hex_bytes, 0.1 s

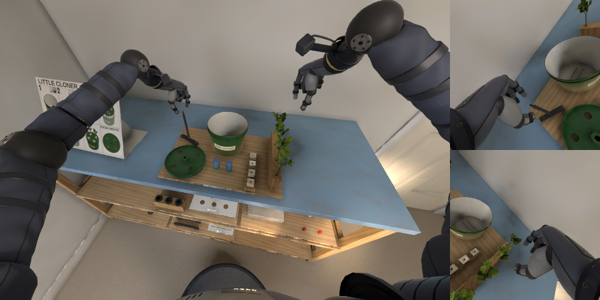R 229 257 438, 0 100 0, -7 0 100, 29, tips 15 16 124, 15 77 125, 6 44 74, -10 40 66, -21 39 60. L -176 361 561, 2 100 3, -60 3 -80, 24, tips 15 -19 124, 15 -74 125, 6 -44 74, -10 -40 66, -21 -39 60. Camera 562, 0 74 67, 100 0 0

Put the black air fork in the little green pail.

800800800800800800B1680080080080080080080080080080080080080080080080A7FD873800800800D45800800800800800800800800800800800800800800800
